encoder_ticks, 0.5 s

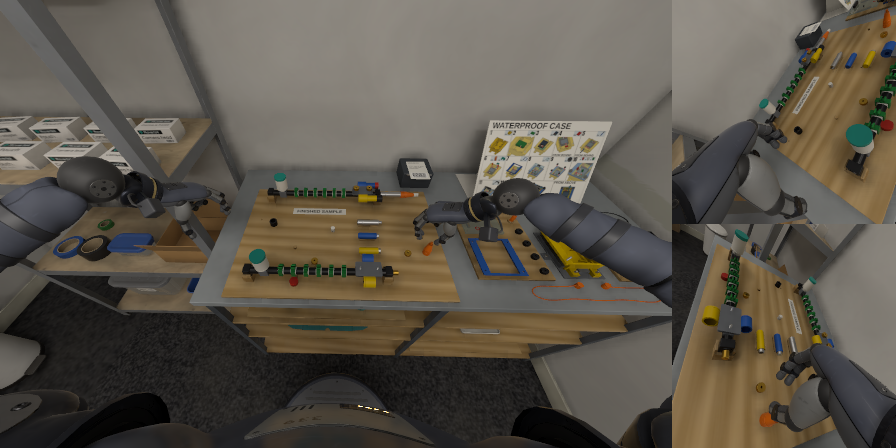R joints 60 65 -70 105 92 -52 -26, 504 -245 132, 0 0 -100, 52 85 0, 30, tips 15 24 124, 23 70 125, 6 69 125, -10 40 66, -21 39 59. L joints 34 78 -32 117 80 -60 3, 481 328 210, 0 0 -100, -86 50 0, 80, tips 15 1 124, 24 -94 125, 6 -94 126, -10 -40 66, -22 -39 60. Torso joints 785. Base. Head 2 50. Camera 127 2 632, 64 2 -77, 3 -100 0
2730,2792,1253,3245,3093,1458,1750,30,15,24,124,23,70,125,6,69,125,-10,40,66,-21,39,59,2435,2936,1687,3379,2964,1367,2086,80,15,1,124,24,-94,125,6,-94,126,-10,-40,66,-22,-39,60,785,0,0,2048,2067,2617

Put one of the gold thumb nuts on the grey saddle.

2695,2701,1250,3124,3164,1429,1517,32,15,24,125,23,70,126,6,70,126,-10,41,66,-21,39,59,2435,2936,1687,3379,2964,1368,2086,80,15,1,124,24,-95,125,6,-95,126,-10,-40,65,-21,-39,60,785,0,0,2048,2068,2617
